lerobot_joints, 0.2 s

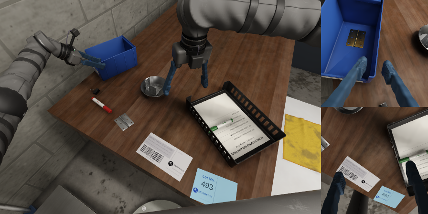R joints 95 39 -89 111 131 -112 101, 473 -136 1004, 0 0 -100, 14 -99 0, 124. L joints 67 20 -44 28 -112 77 -92, 794 219 878, 37 -61 -70, -86 -52 0, 32. Camera 93 -8 1418, 59 -7 -80, -11 -99 0
{"right_j1.pos": 94.6, "right_j2.pos": 38.5, "right_j3.pos": -89.5, "right_j4.pos": 111.4, "right_j5.pos": 131.1, "right_j6.pos": -112.1, "right_j7.pos": 101.5, "right_grip.pos": 100, "left_j1.pos": 66.5, "left_j2.pos": 20.1, "left_j3.pos": -43.8, "left_j4.pos": 27.6, "left_j5.pos": -112.5, "left_j6.pos": 77.4, "left_j7.pos": -92.0, "left_grip.pos": 26}

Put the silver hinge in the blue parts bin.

{"right_j1.pos": 94.5, "right_j2.pos": 38.5, "right_j3.pos": -89.4, "right_j4.pos": 111.4, "right_j5.pos": 131.1, "right_j6.pos": -112.1, "right_j7.pos": 101.4, "right_grip.pos": 100, "left_j1.pos": 66.4, "left_j2.pos": 20.1, "left_j3.pos": -43.9, "left_j4.pos": 28.0, "left_j5.pos": -112.7, "left_j6.pos": 77.1, "left_j7.pos": -91.6, "left_grip.pos": 26}
